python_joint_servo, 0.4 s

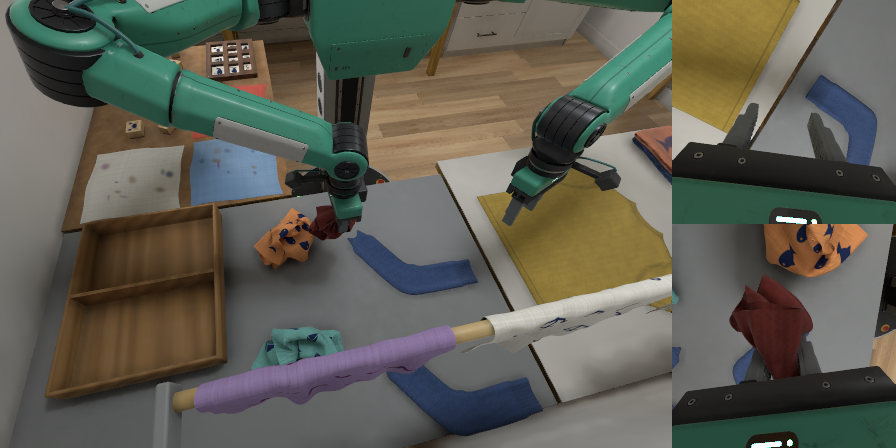R joints 103 41 -119 120 -92 67 -13, 477 -171 140, 0 0 -100, -100 -1 0, 26. L joints 104 42 -114 112 -96 72 -89, 563 196 182, 16 6 -99, 35 -94 0, 60. Torso joints 651. Base. Camera 826 -283 719, -50 15 -85, 24 97 3
right.servo_j([1.802, 0.713, -2.085, 2.103, -1.607, 1.173, -0.223])
right.gripper.move(0.026)
left.servo_j([1.816, 0.732, -1.992, 1.962, -1.678, 1.261, -1.551])
left.gripper.move(0.060)
torso.move(0.651)
base.move(0.000, 0.000, 0.000)

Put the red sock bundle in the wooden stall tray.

right.servo_j([1.850, 0.927, -2.137, 2.061, -1.589, 1.196, -0.484])
right.gripper.move(0.025)
